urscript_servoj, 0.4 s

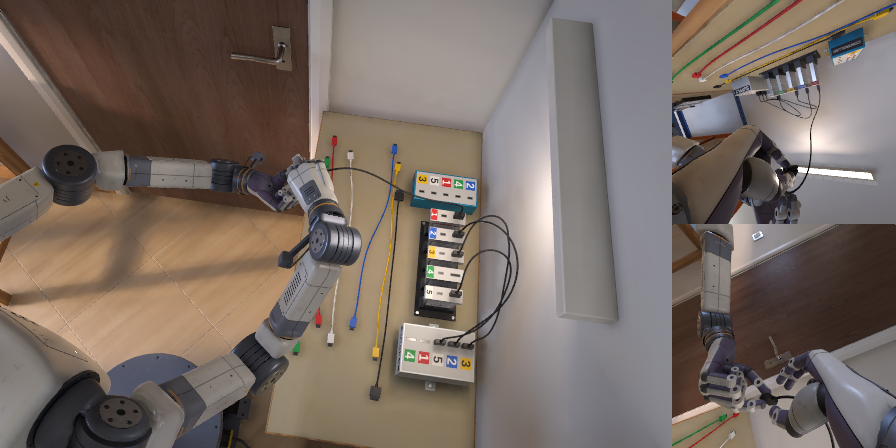R joints 37 13 10 102 58 -86 -61, 639 -211 1073, 61 20 -77, 29 84 45, 30, tips 15 24 124, 24 70 125, 6 69 125, -10 40 66, -22 40 59. L joints 71 -1 -108 42 47 54 -115, 658 -193 1030, 35 -57 75, 23 82 52, 0, tips 15 -38 124, 16 -58 125, 7 -46 62, -10 -43 56, -22 -42 51. Torso joints 703. Base. Camera 207 -480 2000, 37 17 -91, 50 -86 4
servoj([0.6437, 0.2216, 0.1685, 1.7724, 1.0064, -1.4925, -1.0690]) # right
rq_move(175) # right
set_thumb([0.015, 0.024, 0.124]) # right
set_index([0.024, 0.070, 0.125]) # right
set_middle([0.006, 0.069, 0.125]) # right
set_ring([-0.010, 0.040, 0.066]) # right
set_little([-0.022, 0.040, 0.059]) # right
servoj([1.2353, -0.0202, -1.8867, 0.7383, 0.8176, 0.9488, -2.0054]) # left
rq_move(255) # left
set_thumb([0.015, -0.038, 0.124]) # left
set_index([0.016, -0.058, 0.125]) # left
set_middle([0.007, -0.046, 0.062]) # left
set_ring([-0.010, -0.043, 0.056]) # left
set_little([-0.022, -0.042, 0.051]) # left
set_torso([0.703])
set_base([0.000, 0.000, 0.0000])

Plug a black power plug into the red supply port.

servoj([0.6179, 0.2225, 0.1335, 1.7225, 1.0138, -1.4045, -1.1214]) # right
rq_move(200) # right
set_thumb([0.015, 0.028, 0.124]) # right
set_index([0.024, 0.064, 0.125]) # right
set_middle([0.006, 0.064, 0.125]) # right
set_ring([-0.010, 0.041, 0.066]) # right
set_little([-0.021, 0.040, 0.059]) # right
servoj([1.2356, -0.0194, -1.8870, 0.7393, 0.8177, 0.9486, -2.0053]) # left
set_thumb([0.017, -0.049, 0.120]) # left
set_index([0.017, -0.048, 0.121]) # left
set_middle([0.007, -0.045, 0.063]) # left
set_base([0.000, 0.000, -0.0003])
